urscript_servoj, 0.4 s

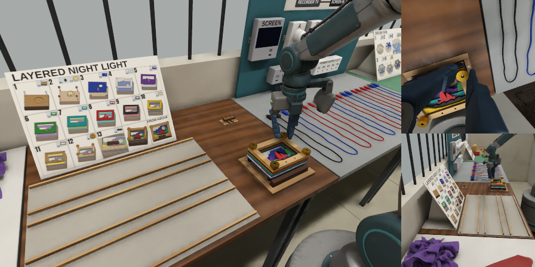R joints 0 12 119 -10 52 -157, 449 -34 83, -5 -14 -99, -28 -95 15, 23. Torso joints 30. Base. Camera -65 399 503, 78 -21 -59, -22 -97 5
servoj([-0.0042, 0.2031, 2.0834, -0.1812, 0.9118, -2.7369])
rq_move(190)
set_torso([0.030])
set_base([0.000, 0.000, 0.0000])

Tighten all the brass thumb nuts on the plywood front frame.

servoj([0.0114, 0.2284, 2.0511, -0.1222, 0.9773, -2.2746])
rq_move(255)
